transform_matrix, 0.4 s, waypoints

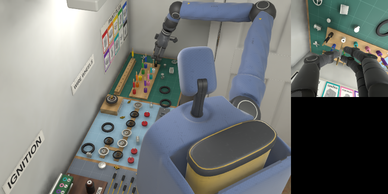R 873 -322 132, 27 20 -94, -87 47 -15, 9, tips 0 -15 176, 15 21 178, -15 12 177. Base. Camera -551 520 1249, 66 -36 -66, -47 -88 1
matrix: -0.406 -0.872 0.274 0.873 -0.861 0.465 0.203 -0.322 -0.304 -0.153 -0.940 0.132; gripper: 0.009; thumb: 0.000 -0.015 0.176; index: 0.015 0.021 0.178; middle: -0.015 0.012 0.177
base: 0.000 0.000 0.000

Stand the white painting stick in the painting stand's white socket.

matrix: -0.409 -0.872 0.267 0.871 -0.862 0.466 0.201 -0.324 -0.300 -0.148 -0.942 0.118; gripper: 0.000; thumb: 0.000 -0.012 0.175; middle: -0.015 0.007 0.175
base: 0.000 0.000 -0.001
